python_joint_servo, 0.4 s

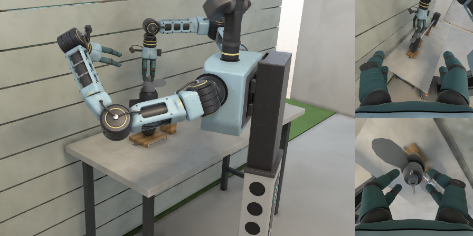R joints 126 56 -120 97 -71 86 -81, 494 -289 325, 4 2 -100, 46 -89 0, 54, tips 19 -35 131, 19 35 131, -19 35 131, -19 -35 131. L joints 69 40 -30 90 -66 89 -117, 500 111 488, 4 -87 -48, -98 -12 14, 112, tips 19 66 131, 19 -66 131, -19 -66 131, -19 66 131. Torso joints 701. Base. Camera -289 1457 905, 32 -87 -38, -93 -35 4
right.servo_j([2.204, 0.975, -2.088, 1.693, -1.245, 1.508, -1.421])
right.gripper.move(0.054)
right.move_thumb(0.019, -0.035, 0.131)
right.move_index(0.019, 0.035, 0.131)
right.move_middle(-0.019, 0.035, 0.131)
right.move_ring(-0.019, -0.035, 0.131)
left.servo_j([1.197, 0.701, -0.518, 1.578, -1.157, 1.550, -2.049])
left.gripper.move(0.112)
left.move_thumb(0.019, 0.066, 0.131)
left.move_index(0.019, -0.066, 0.131)
left.move_middle(-0.019, -0.066, 0.131)
left.move_ring(-0.019, 0.066, 0.131)
torso.move(0.701)
base.move(0.000, 0.000, 0.000)

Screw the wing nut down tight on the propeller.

right.servo_j([2.195, 0.951, -2.087, 1.670, -1.227, 1.546, -1.447])
right.move_thumb(0.019, -0.036, 0.131)
